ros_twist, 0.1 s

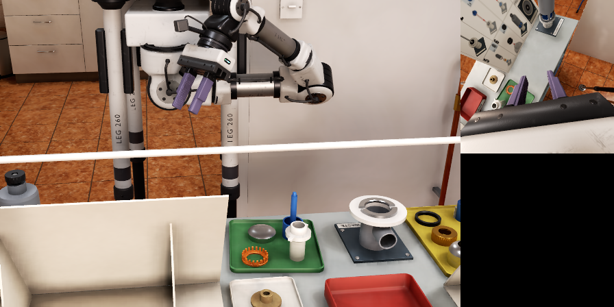R 527 58 268, 45 -41 -79, -73 -68 -6, 40. Camera 1633 124 663, -91 2 -41, 2 100 0

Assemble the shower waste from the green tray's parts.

twist: {linear: {x: 0.032, y: 0.130, z: -0.048}, angular: {x: -0.09, y: -0.03, z: 0.58}}
gripper: {position: 0.040}
